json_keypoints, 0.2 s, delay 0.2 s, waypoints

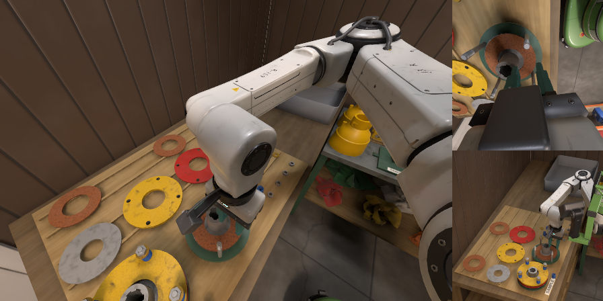R 577 1 942, 0 1 -100, -100 -1 0, 34. Base. Camera 493 131 1303, 44 -56 -70, -79 -62 0
{"arm": {"points": [577.5, 0.8, 1062.0, 604.4, 1.7, 941.9, 550.1, 1.2, 942.0]}, "base": [0.0, 0.0, 0.000]}

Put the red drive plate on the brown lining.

{"arm": {"points": [643.8, -35.3, 1092.0, 670.6, -29.0, 972.0, 617.6, -41.2, 971.9]}, "base": [0.1, 0.0, 0.000]}
